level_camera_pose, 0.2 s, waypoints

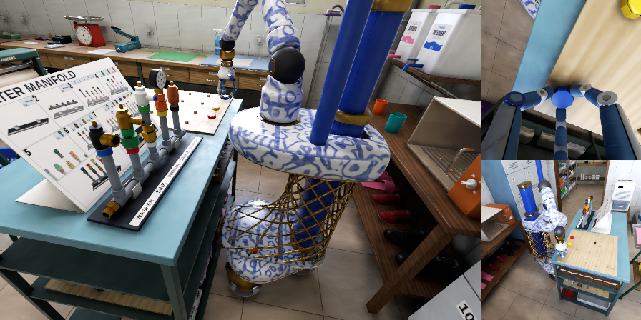R -52 403 1161, 0 100 0, -98 0 20, 33, tips 0 -22 146, 22 13 146, -23 13 146. Base. Camera 1235, 3 58 82, 100 -6 0
R487601540500600500402500520033t500500500i500500500m500500500 B500500500

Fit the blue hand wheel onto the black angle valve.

R487601540500600500402500520016t500520489i474485484m526485485
